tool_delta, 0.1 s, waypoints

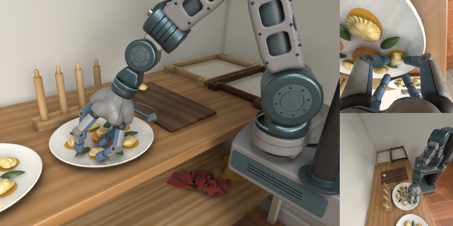R -180 393 593, -49 87 -7, -52 -36 -77, 53, tips 0 -37 157, 37 0 158, 0 36 158, -36 0 158. Base. Camera 435, 2 45 89, 100 -4 0

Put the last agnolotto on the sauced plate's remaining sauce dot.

R495502489500500500499t500500500i499500500m500501500r499500500 B500500500
